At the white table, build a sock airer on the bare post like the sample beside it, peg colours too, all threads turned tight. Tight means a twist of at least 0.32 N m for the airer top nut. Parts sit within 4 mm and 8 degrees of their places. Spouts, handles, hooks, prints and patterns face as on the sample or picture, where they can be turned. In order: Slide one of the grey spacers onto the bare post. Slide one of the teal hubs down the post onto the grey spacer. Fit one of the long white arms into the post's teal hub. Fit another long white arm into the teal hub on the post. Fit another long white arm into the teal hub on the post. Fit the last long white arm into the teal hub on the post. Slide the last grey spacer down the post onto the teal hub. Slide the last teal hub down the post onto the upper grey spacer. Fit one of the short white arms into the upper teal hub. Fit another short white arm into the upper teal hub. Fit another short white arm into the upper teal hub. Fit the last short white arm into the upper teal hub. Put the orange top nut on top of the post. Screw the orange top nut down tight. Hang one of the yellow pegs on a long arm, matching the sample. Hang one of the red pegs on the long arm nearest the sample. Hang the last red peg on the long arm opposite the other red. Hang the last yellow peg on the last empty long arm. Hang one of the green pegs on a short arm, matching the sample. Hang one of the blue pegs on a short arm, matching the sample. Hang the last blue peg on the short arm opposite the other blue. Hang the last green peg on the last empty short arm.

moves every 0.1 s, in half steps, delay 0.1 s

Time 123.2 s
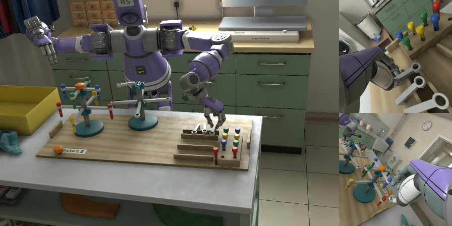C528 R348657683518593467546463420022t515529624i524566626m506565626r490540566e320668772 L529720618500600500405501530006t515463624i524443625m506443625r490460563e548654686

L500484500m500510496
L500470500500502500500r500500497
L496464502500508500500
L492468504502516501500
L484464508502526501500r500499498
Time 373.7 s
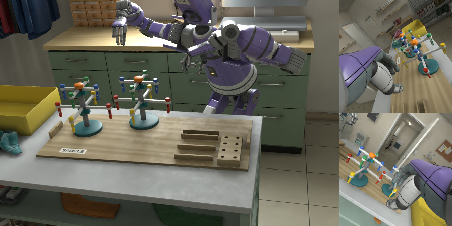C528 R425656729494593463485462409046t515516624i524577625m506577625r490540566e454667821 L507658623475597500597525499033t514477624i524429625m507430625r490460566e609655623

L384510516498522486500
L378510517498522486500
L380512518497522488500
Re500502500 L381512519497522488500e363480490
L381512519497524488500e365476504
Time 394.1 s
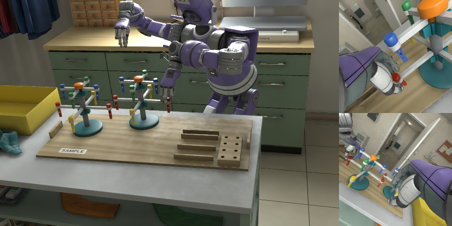C528 R429657722493593463485462409033t515523624i524571625m507571626r490540566e452665819 L480697644495600502539500592033t515477624i524429625m506429625r490460566e547646613

L500458500e508462506
L500472500e506470505
L500488500
hold
hold
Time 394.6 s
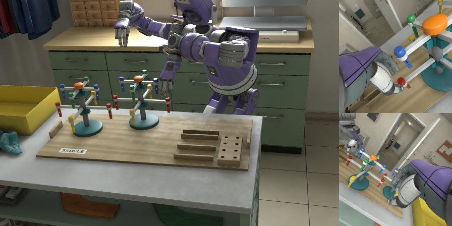C528 R429657722493593463485462409033t515523624i524571625m507571626r490540566e452665819 L480690644495600502539500592033t515477624i524429625m506429625r490460566e548640615

L498494493500506500500
L495488484500514500500
L487480473500522500500
L481478466500528500500
L471476459499532502500
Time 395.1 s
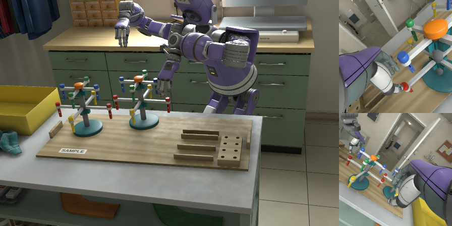C528 R429657722493593463485462409033t515523624i524571625m507571626r490540566e452665819 L479687640496600502550500587033t515477624i524429625m506429625r490460566e552640614

L460478453499536502500
L449482452502538501500
L441490456502538501500e498508499
L435498464499536502500
L428502469499538502500
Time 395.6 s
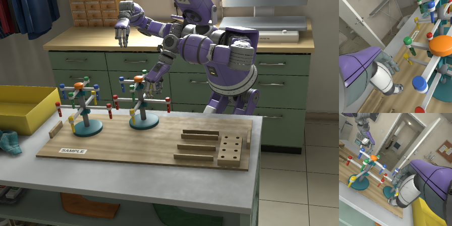C528 R429657722493593463485462409033t515523624i524571625m507571626r490540566e452665819 L467683628497600504575499567033t515477624i524429625m506429625r490460566e556643612

L426508475500538500500
L427514478500538500500
L429520485500536503500
L438524489500530503500
L455526494499522502500
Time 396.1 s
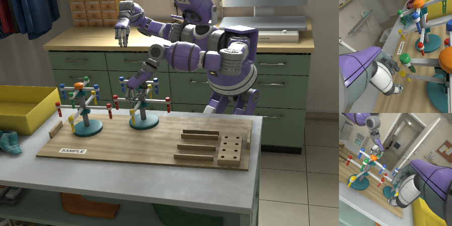C528 R429657722493593463484462409033t515523624i524571625m507571626r490540566e452665819 L448686622498600505592500539033t515477624i524429625m506429625r490460566e546647613

L470526497499516502500e479512504
L484518498
L496506499500502500500
R500498500 L499500502
hold
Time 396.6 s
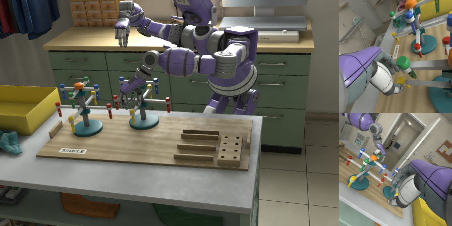C528 R429657722493593463485462409033t515523624i524571625m507571626r490540566e451665819 L443690621499600505596500530033t515477624i524429625m506429625r490460566e541650614

hold
L500500500
L500508500
L500522500
L500534500
L500538500
